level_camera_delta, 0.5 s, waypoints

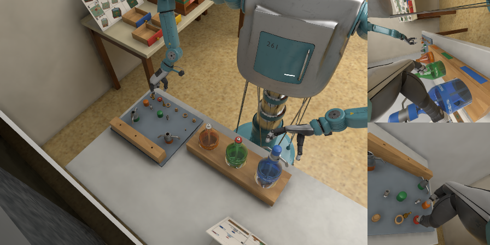R -221 1039 938, -4 100 -1, -93 -4 -37, 24, tips 15 20 125, 15 74 126, 6 43 74. L 310 982 534, -54 57 -61, 75 0 -66, 96, tips 15 20 119, 21 -113 120, 4 -114 121. Base. Camera 1896, -7 82 57, 100 9 0

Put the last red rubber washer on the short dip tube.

R483534523500502500501t500501500m500500500 L500500500t500500500i500500500m500500500 B500500500
